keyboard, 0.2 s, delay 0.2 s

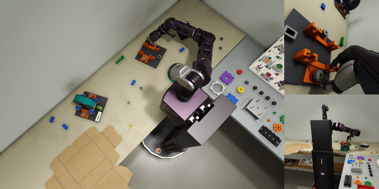R 69 1242 784, -19 96 22, -81 -2 -59, 19, tips 12 17 105, 13 61 105, 6 36 62, -9 34 55, -18 33 50. Base. Camera 1305, -1 96 29, 100 1 0

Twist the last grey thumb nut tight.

> d1 f1 s1 i5 q3 j4
